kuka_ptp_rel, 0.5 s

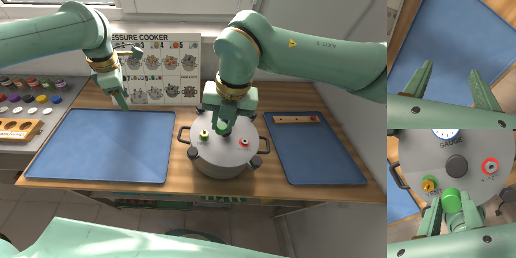R joints 98 19 -84 108 -128 117 53, 415 -31 988, -1 1 -100, -7 -100 -1, 29. L joints 102 56 -91 106 127 -109 21, 485 281 974, 1 -1 -100, -90 -44 -1, 56. Torso joints 291. Base. Head 8 54. Camera 158 10 1316, 58 8 -81, 14 -99 0

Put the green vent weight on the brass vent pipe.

R: PTP_REL {A1 -1.01, A2 -6.81, A3 -1.36, A4 -5.77, A5 -1.09, A6 -1.21, A7 1.61}
R: GRIP(0.0)
L: PTP_REL {A1 -0.02, A2 0.06, A3 0.02, A4 0.02, A5 -0.01, A6 0.02, A7 -0.06}
